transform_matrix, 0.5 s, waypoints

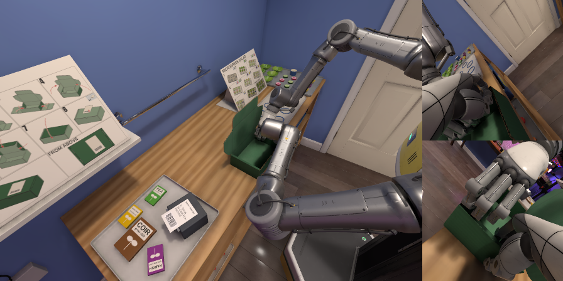R 612 -123 35, 17 0 -99, -5 100 -1, 6, tips 17 41 133, 25 64 135, 7 62 135, -11 60 130. L 527 -59 64, 14 -4 -99, 4 100 -3, 0, tips 27 -89 109, 25 -99 116, 5 -91 121, -14 -85 114. Base. Camera 346 639 762, 46 -55 -69, -80 -60 -5
right matrix: -0.985 -0.053 0.167 0.612 -0.053 0.999 0.003 -0.123 -0.167 -0.006 -0.986 0.035; gripper: 0.006; thumb: 0.017 0.041 0.133; index: 0.025 0.064 0.135; middle: 0.007 0.062 0.135; ring: -0.011 0.060 0.130
left matrix: -0.989 0.042 0.142 0.527 0.036 0.999 -0.040 -0.059 -0.143 -0.034 -0.989 0.064; gripper: 0.000; thumb: 0.027 -0.089 0.109; index: 0.025 -0.099 0.116; middle: 0.005 -0.091 0.121; ring: -0.014 -0.085 0.114
base: 0.000 0.000 0.000

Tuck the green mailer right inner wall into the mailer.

right matrix: -0.985 -0.051 0.168 0.612 -0.052 0.999 0.002 -0.123 -0.168 -0.007 -0.986 0.035; gripper: 0.000; thumb: 0.014 0.048 0.131; index: 0.025 0.062 0.135; middle: 0.006 0.060 0.135; ring: -0.011 0.059 0.130
left matrix: -0.990 0.041 0.139 0.527 0.041 0.999 -0.003 -0.045 -0.139 0.002 -0.990 0.107; thumb: 0.027 -0.089 0.108; index: 0.025 -0.093 0.115; middle: 0.006 -0.090 0.120
